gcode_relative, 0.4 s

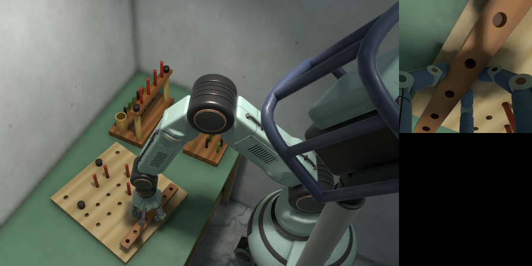R 414 135 60, 0 0 -100, 99 -14 0, 36, tips 0 -32 147, 19 13 145, -18 13 145. Camera 98 601 1207, 21 -58 -78, -90 -42 7

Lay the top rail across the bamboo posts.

G91 G1 X-11.1 Y-62.3 Z56.6 A0.0 B0.0 C0.0 S20.7
M100 (index) 2.1 -1.4 -0.7
M100 (middle) -0.2 -1.1 0.0
